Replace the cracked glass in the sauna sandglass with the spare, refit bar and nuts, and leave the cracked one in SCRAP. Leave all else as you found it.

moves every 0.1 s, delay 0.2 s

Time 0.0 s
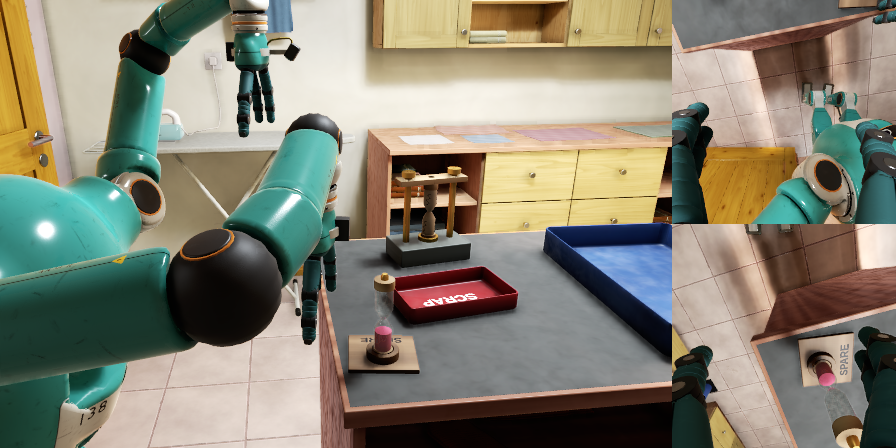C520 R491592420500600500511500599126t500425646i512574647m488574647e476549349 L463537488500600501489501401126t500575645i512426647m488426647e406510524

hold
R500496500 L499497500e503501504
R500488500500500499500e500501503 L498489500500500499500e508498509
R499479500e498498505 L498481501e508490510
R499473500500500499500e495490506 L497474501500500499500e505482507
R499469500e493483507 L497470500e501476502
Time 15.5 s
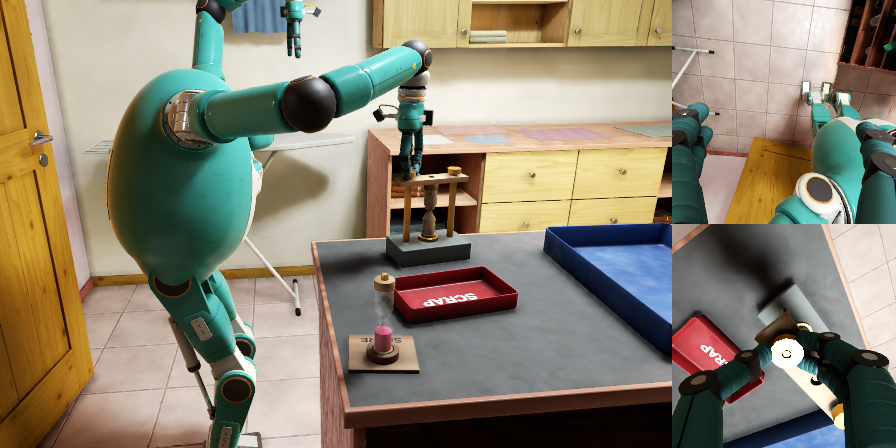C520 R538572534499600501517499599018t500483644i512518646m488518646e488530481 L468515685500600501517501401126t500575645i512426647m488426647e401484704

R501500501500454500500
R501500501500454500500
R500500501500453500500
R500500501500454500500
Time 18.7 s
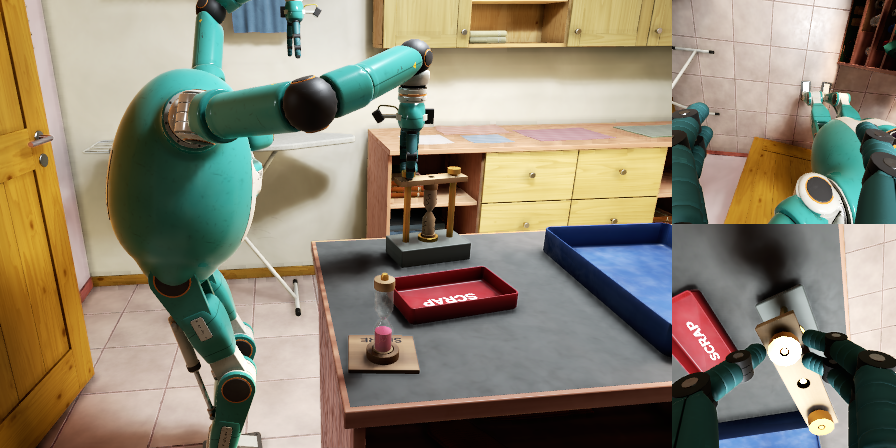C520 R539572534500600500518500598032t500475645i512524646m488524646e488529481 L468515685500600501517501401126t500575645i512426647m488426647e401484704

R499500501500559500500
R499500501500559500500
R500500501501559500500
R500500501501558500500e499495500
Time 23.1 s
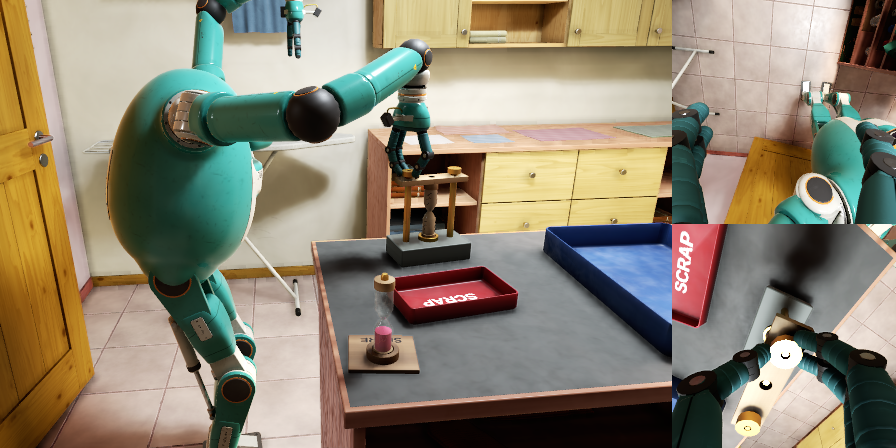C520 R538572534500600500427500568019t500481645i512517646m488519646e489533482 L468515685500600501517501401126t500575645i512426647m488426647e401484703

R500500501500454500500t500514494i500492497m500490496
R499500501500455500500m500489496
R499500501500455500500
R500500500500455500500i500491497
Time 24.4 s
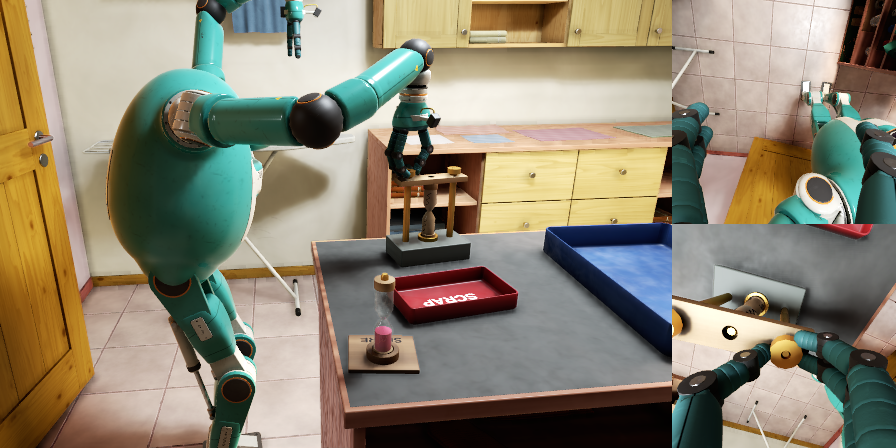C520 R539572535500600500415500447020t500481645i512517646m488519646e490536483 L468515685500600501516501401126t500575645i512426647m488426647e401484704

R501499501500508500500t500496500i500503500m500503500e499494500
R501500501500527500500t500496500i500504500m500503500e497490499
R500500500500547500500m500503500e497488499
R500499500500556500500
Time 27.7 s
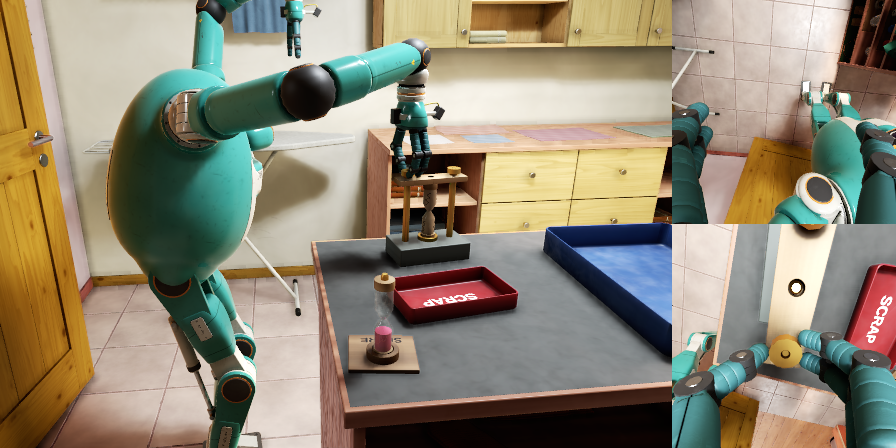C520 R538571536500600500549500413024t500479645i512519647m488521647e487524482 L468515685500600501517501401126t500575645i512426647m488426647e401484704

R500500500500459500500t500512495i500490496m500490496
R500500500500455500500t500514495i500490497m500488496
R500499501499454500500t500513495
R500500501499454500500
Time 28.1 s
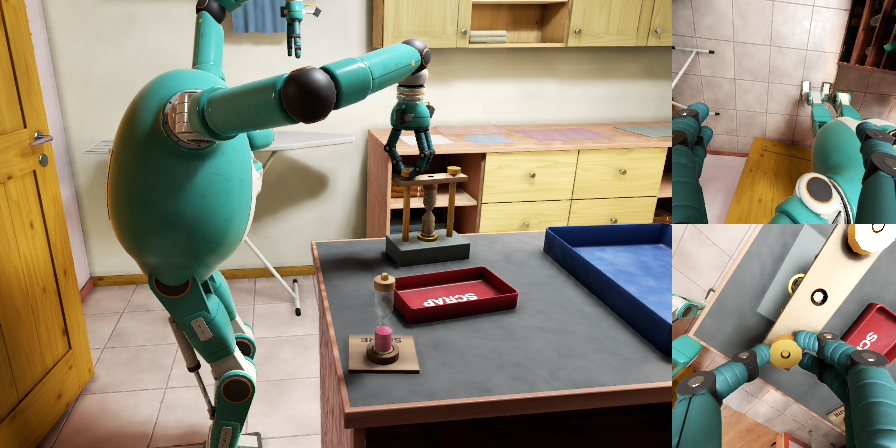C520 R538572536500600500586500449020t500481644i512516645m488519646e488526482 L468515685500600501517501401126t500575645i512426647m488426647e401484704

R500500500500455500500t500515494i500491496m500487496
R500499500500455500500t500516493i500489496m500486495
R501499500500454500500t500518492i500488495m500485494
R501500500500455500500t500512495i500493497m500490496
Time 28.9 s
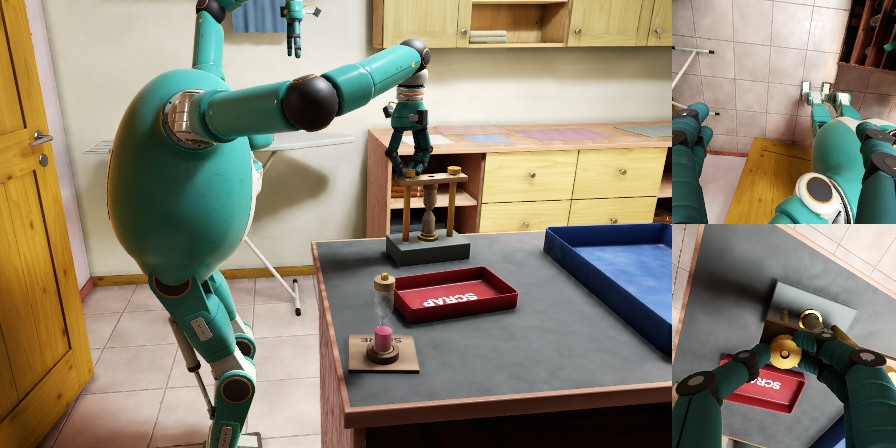C520 R538572535500600500569500572019t500481644i512516645m488519646e488529482 L468515685500600501517501401126t500575645i512426647m488426647e401484704

R500499501499455500500t500515494i500491497m500488496
R500500500499455500500t500518493i500489496m500486495
R500500500500455500500t500519492i500488496m500485495
R500500500500454500500i500487496m500484495
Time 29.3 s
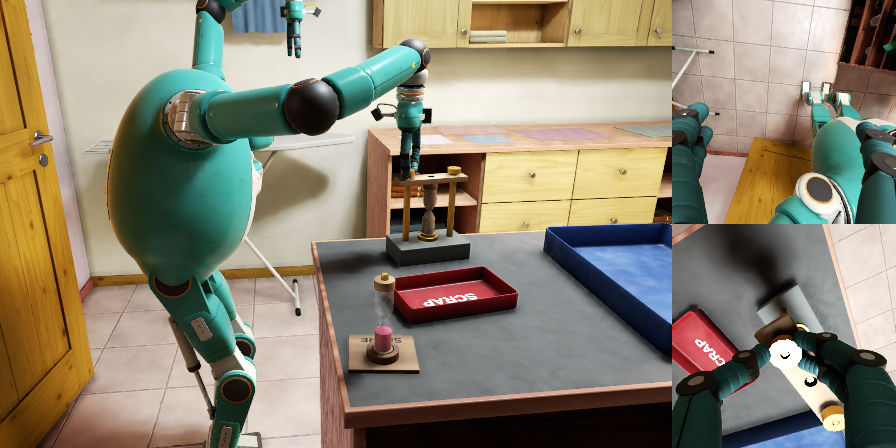C520 R538572535500600500510500599019t500481644i512516645m488519646e489531482 L468515685500600501517501401126t500575645i512426647m488426647e401484704

R500499501500455500500t500517493i500489496m500486495
R500500501500454500500t500519493i500488496m500485495
R500500500500454500500t500518493i500489496
R500500499500455500500m500486495
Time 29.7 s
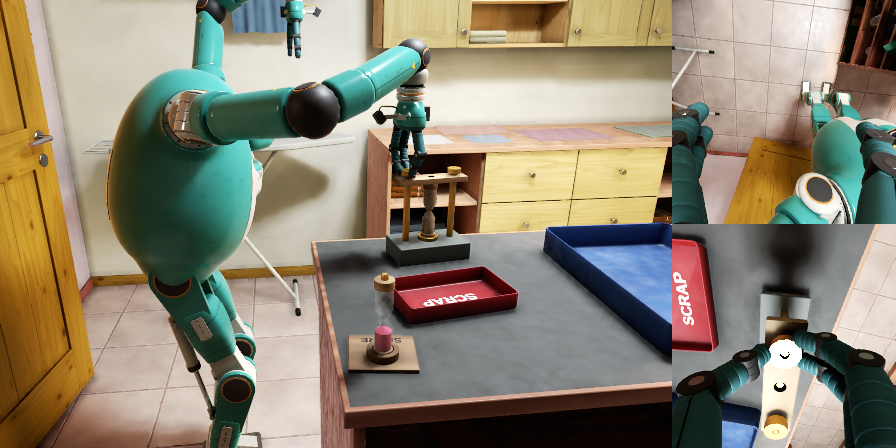C520 R538571535500600500446500584019t500481644i512515646m488518646e489532482 L468515685500600501517501401126t500575645i512426647m488426647e401484704

R500500500500456500500t500515494i500492497m500488496
R500500500500455500500t500510496i500495498m500491497
R499500500500455500500
R499500500500454500500
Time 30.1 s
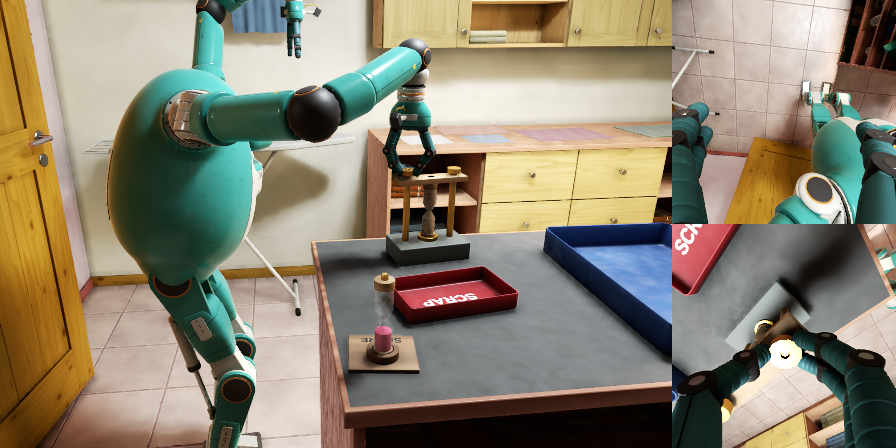C520 R538571535500600501409500541019t500481645i512516646m488519646e490533482 L468515686500600501517501401126t500575645i512426647m488426647e401484704

R499500500499454500500t500512496i500494498
R500500500499455500500t500515494i500492497m500489496
R500500499500465500500t500517494i500491497m500487496
R500500499500483500500t500517493i500490497m500487495
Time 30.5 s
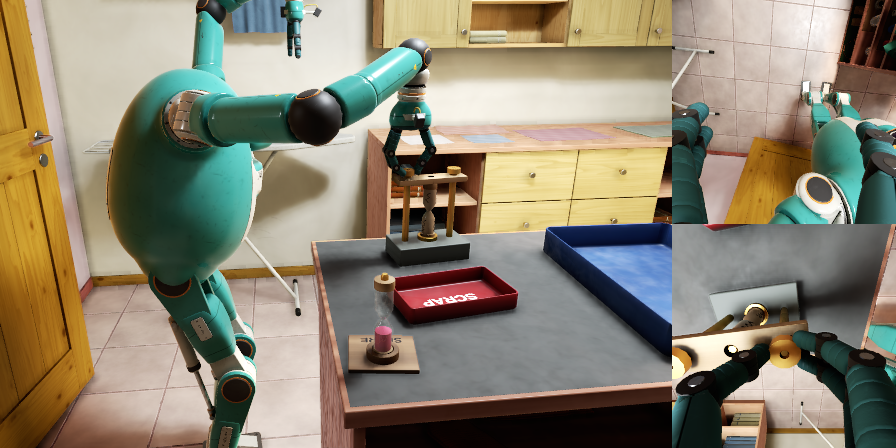C520 R538571535500600500403500475020t500480645i512516646m488518646e490535482 L468515686500600501517501401126t500575645i512426647m488426647e401484704

Rt500515494i500492497m500488496
Rt500516494i500491497m500487496
R499500499500500500500
R500500500t500508497i500495499m500493498
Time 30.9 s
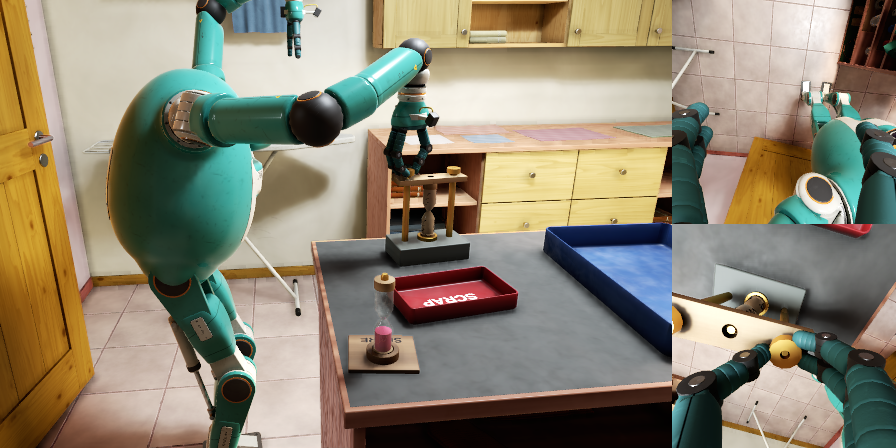C520 R538571535500600500416500446019t500481645i512516646m488518646e490536483 L468515686500600501517501401126t500575645i512426647m488426647e401484704

R501500501500501500500t500500499i500499500m500500499e500495500
R501500502500503500500t500498500i500501500m500501500e499492500
R501500501500504500500t500497500i500503500m500502500e499493500
R501500501500516499500t500496500i500504500m500503500e498494499
R501501500500537500500t500498500
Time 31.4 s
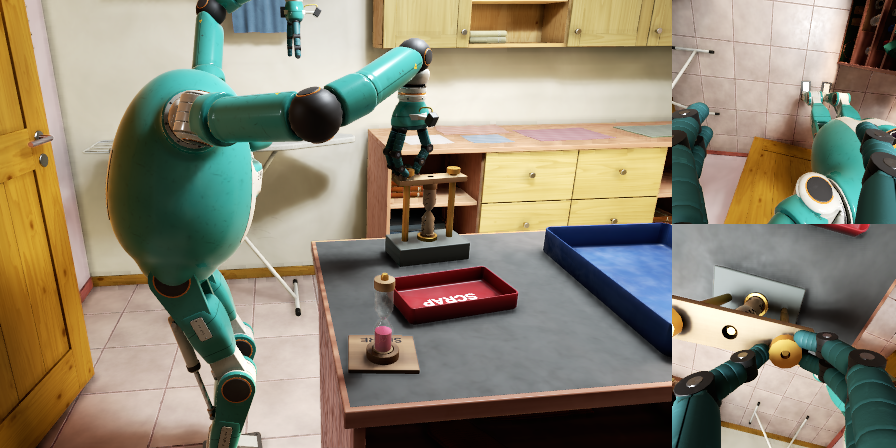C520 R538571535500600500414500449023t500479645i512518646m488521647e490533483 L468515685500600501516501401126t500575645i512426647m488426647e401484704

R500500500500552500500m500502500
R500500500500556500500m500501500
R500499500500556500500
R500499500500556500500i500501499e498495499
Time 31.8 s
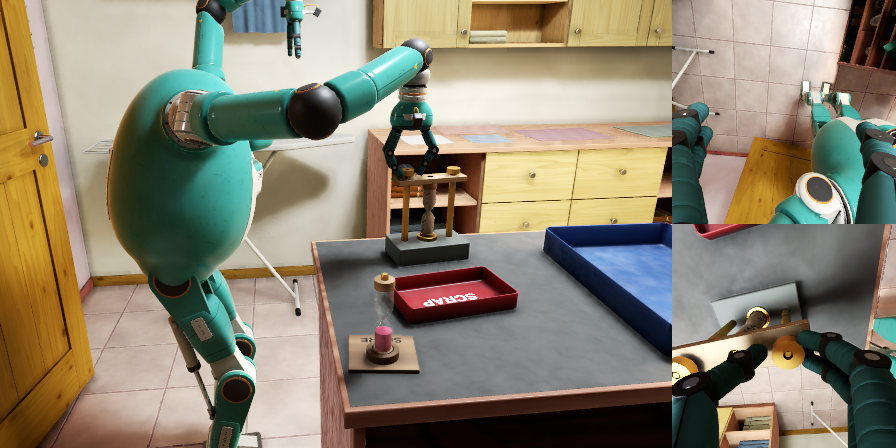C520 R539571535500600500400500503028t500476645i512520646m488524646e490532483 L468515685500600501517501401126t500575645i512426647m488426647e401484704

R500500499500558500500
R500500499500558499500m500498499
R500501500500557500500m500497499
R500500500500557500500
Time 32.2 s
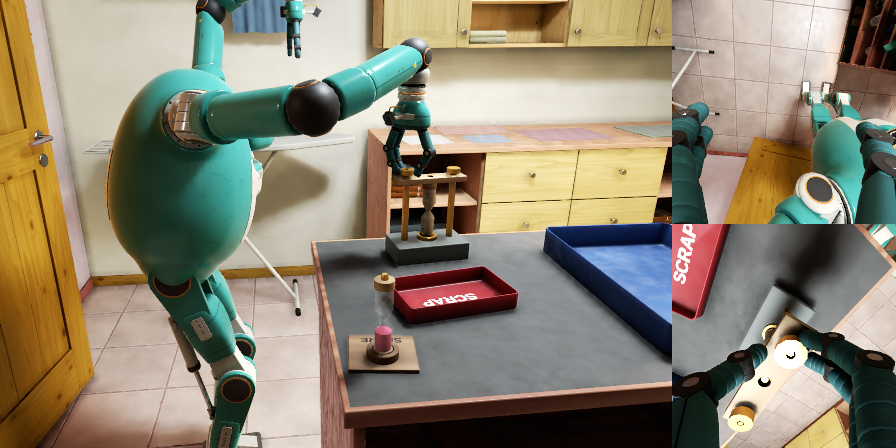C520 R538571535500600500443500582030t500476645i512521645m488525647e489531482 L468515685500600501517501401126t500575645i512426647m488426647e401484704

R500500500500557500500e498495499
R500500499500557500500m500497499
R500500500500557500500i500499500
R500500500500557500500i500499501m500497500
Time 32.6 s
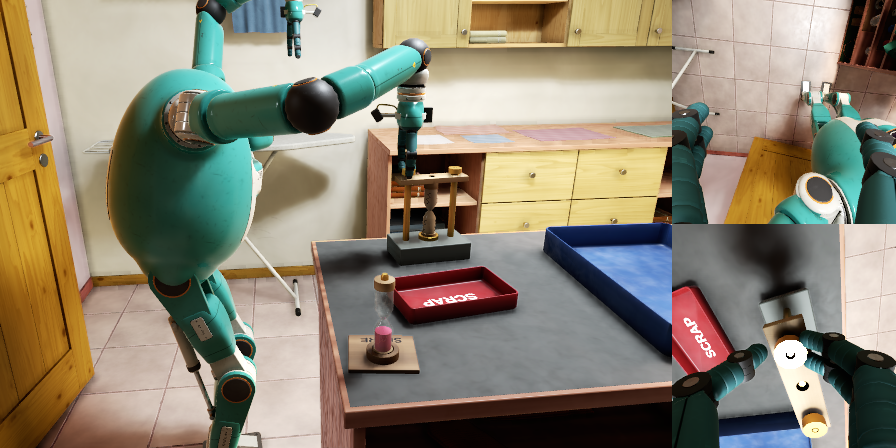C520 R538571535500600500523500597029t500476645i512521645m488525646e489529482 L468515686500600501517501401126t500575645i512426647m488426647e401484704

R500500500500558500500m500497500
R500500500500557499500m500497500e498495499
R500500500500557499500
R499500500500557500500
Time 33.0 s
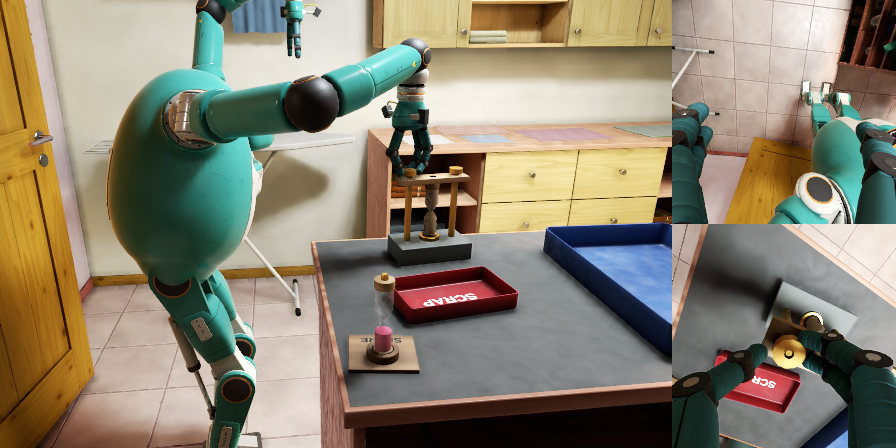C520 R538571536500600500588500548028t500476645i512520646m488523646e488528482 L468515686500600501517501401126t500575645i512426647m488426647e401484704

R499500500501557500500
R500500500501557500500
R500500500500557500500e499495500
R500500500500557500500m500498499
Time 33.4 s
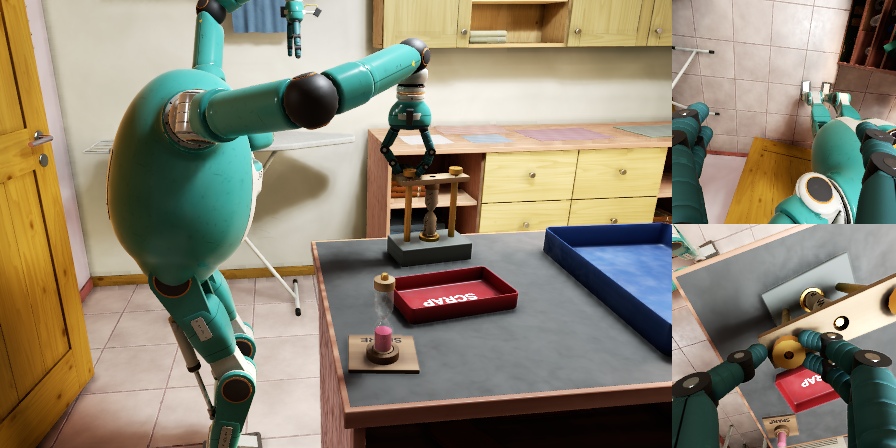C520 R538571536500600500597500476028t500476645i512520646m488523646e488528482 L468515686500600501517501401126t500575645i512426647m488426647e401484704

R499500500500556500500
R499500500500556500500
R499500500500545500500i500499499m500499500
R500500501500523500500
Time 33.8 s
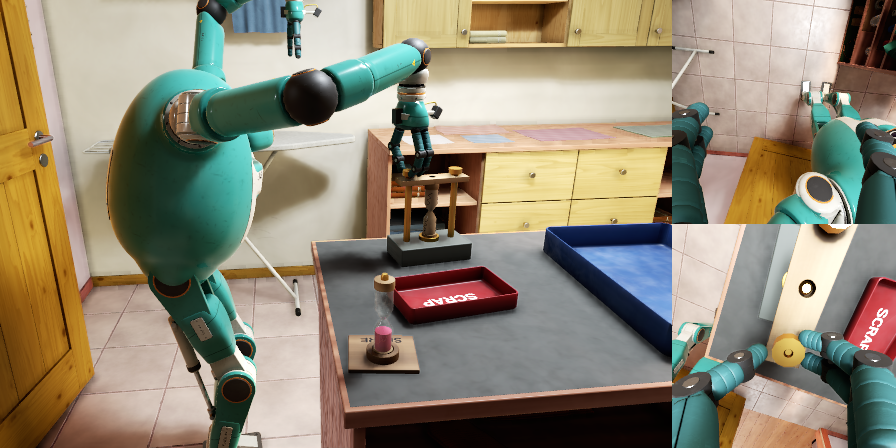C520 R538571536500600500538500408028t500476645i512521646m488522646e488526482 L468515686500600501517501401126t500575645i512426647m488426647e401484704

Rm500501500
hold
R499499500
R499499500501499500500t500503501i500502501m500501501
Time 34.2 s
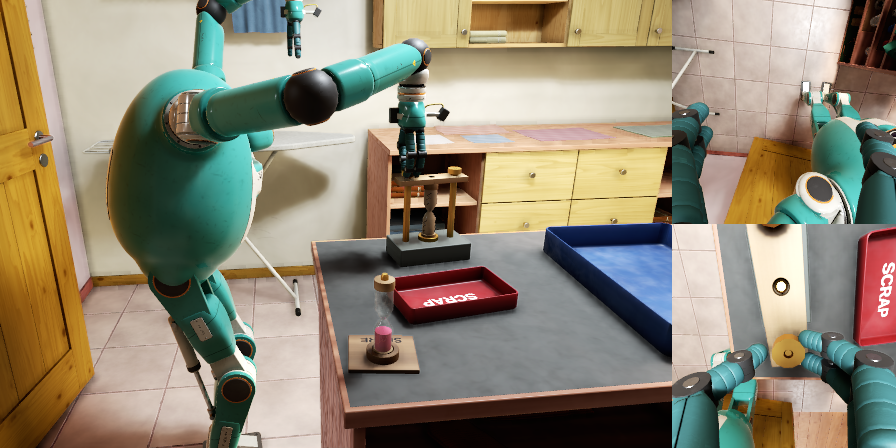C520 R538571536500600499519499402028t500476645i512521646m488523646e488526482 L468515685500600501517501401126t500575645i512426647m488426647e401484704

R500499500501498500500
R500500499500492500500t500503501
R499500499500482500500t500502500i500498500m500498500
R499500500500471500500t500512496i500489497m500489497
R500500500500461500500t500522491i500481494m500481494
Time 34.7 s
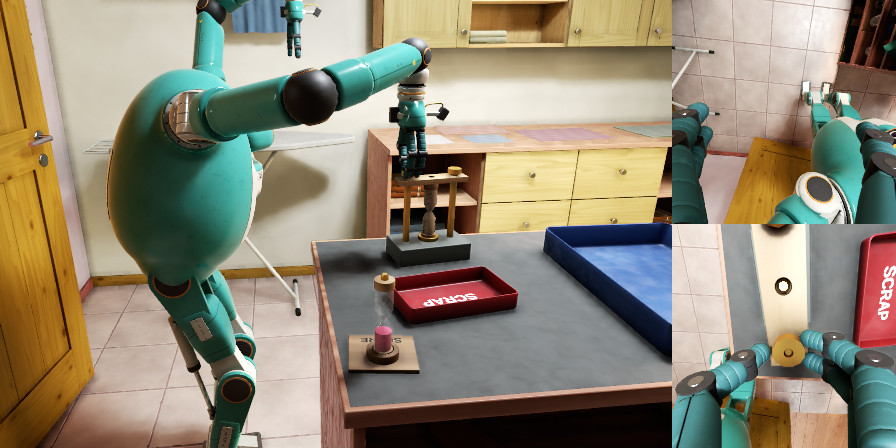C520 R538571536500600500524500403027t500479646i512522647m488524647e488526482 L468515685500600501517501401126t500575645i512426647m488426647e401484704

R500500500500456500500t500502500i500499500m500498500
R500500500500454500500t500509497i500494498m500492498
R500500500500454500500t500517493i500488496m500487496
R500500499500455500500
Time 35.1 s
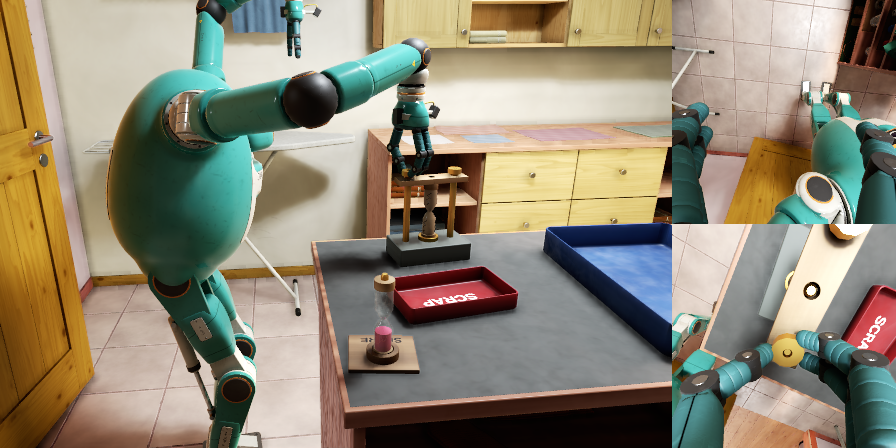C520 R538571536500600500570500428020t500483645i512519646m488521646e488527482 L468515685500600501517501401126t500575645i512426647m488426647e401484704

R501500499500454500500t500516493
R501500500500454500500t500515494i500490497m500488496
R500500500500455500500t500514494i500491497m500489496
R500500499501455500500t500513495i500492498
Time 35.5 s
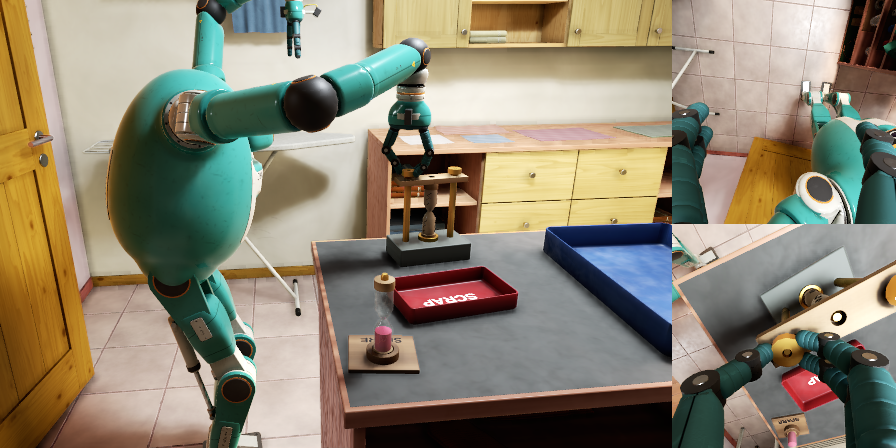C520 R538571535500600500599500488019t500483645i512518646m488520646e489529482 L468515685500600501517501401126t500575645i512426647m488426647e401484704

R501500499501454500500m500490497
R501500500500454500500t500512495
R501500500500454499500
R501500500500454500500i500492497m500491497
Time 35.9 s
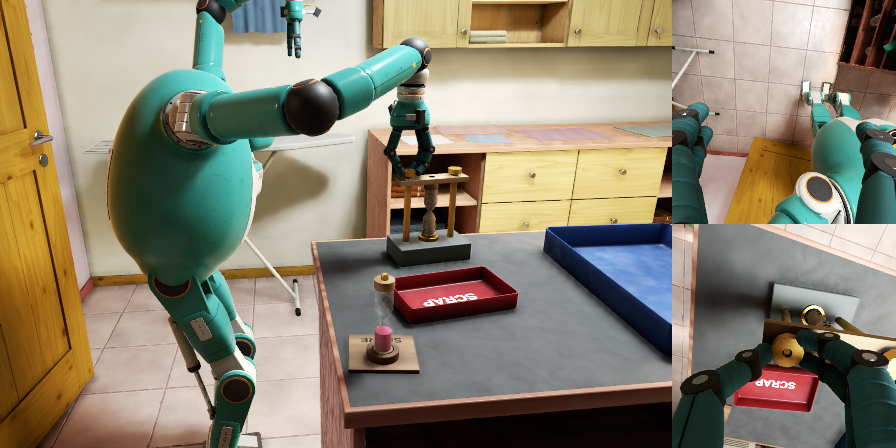C520 R538571535499600501586500552019t500483645i512518646m488520646e489531481 L468515685500600501517501401126t500575645i512426647m488426647e401484704

R501500500500454500500t500512496i500493498
R501500501500454500500
R501500501500454499500
R501500500500454499500
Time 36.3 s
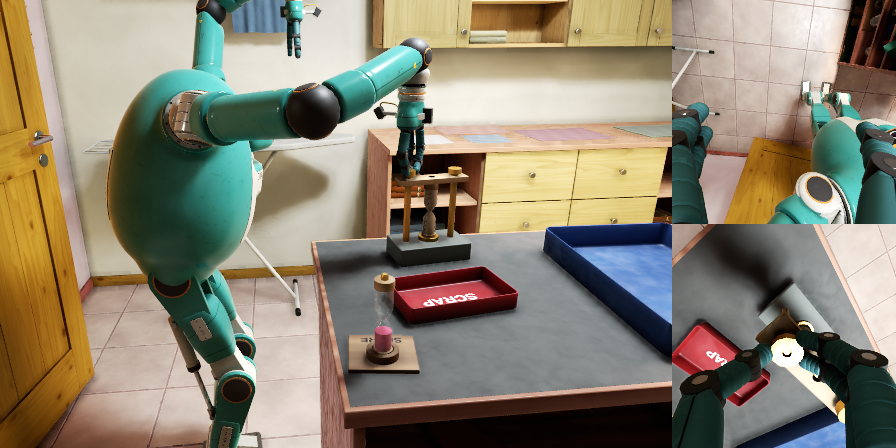C520 R538571535499600501526500596020t500482645i512518646m488520646e489533482 L468515685500600501517501401126t500575645i512426647m488426647e401484704

R501500500500454500500
R501500501500454500500
R500500501500454500500t500510496i500493498m500492498
R500500501500454500500i500494498
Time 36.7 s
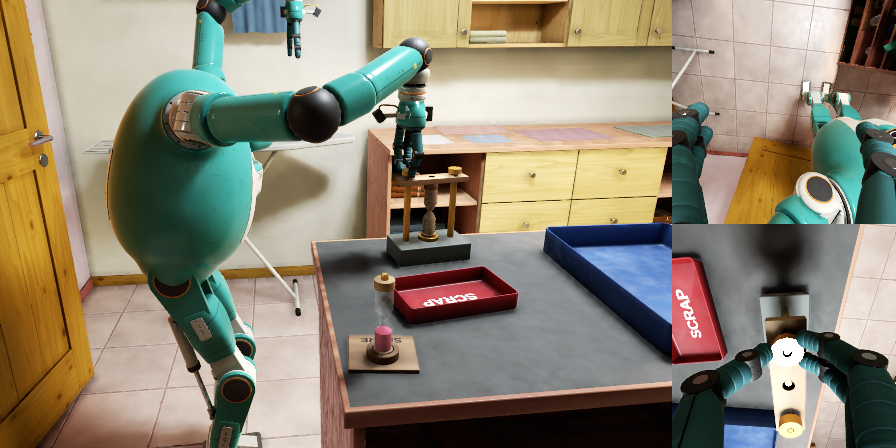C520 R539571535500600501468499595020t500483645i512518646m488520646e490534482 L468515685500600501517501401126t500575645i512426647m488426647e401484704

R500499501500454500500
R500499501500453500500
R500499501500453500500
R499498501500454500500
